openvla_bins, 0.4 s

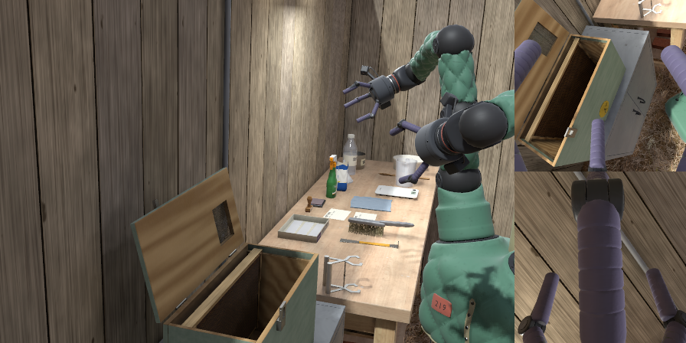R 292 -207 1949, -89 45 0, 6 12 -99, 102. L 313 -33 1253, -28 18 94, 95 -10 30, 102. Camera 1800, 3 -97 -25

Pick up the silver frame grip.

128 133 129 131 125 120 255 128 128 128 128 128 128 255
